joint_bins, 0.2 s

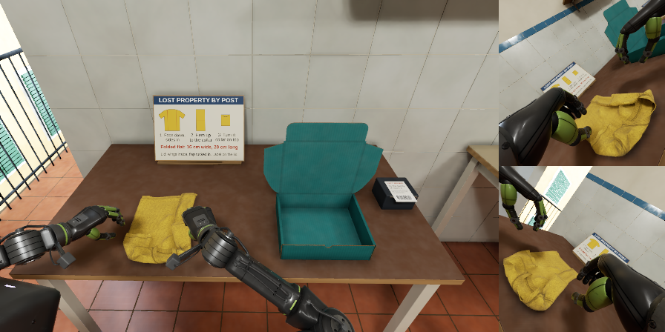R joints 49 54 -41 132 42 -59 38, 481 -126 940, 44 26 -86, 75 43 51, 24, tips 15 27 125, 21 67 125, 4 66 125, -13 67 122, -28 69 109. L joints 65 55 -60 132 38 -57 51, 480 100 939, 43 -25 -87, -75 44 -50, 24, tips 15 -27 125, 21 -66 125, 4 -67 125, -13 -67 121, -28 -69 109. Torso joints 294. Base. Camera -55 -309 1572, 80 2 -60, 2 -100 -1

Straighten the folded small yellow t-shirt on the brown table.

128 128 128 127 128 128 127 64 128 128 128 128 128 128 128 128 128 128 128 128 128 128 128 128 128 128 127 128 129 127 63 128 128 128 128 128 128 128 128 128 128 128 128 128 128 128 128 140 128 128
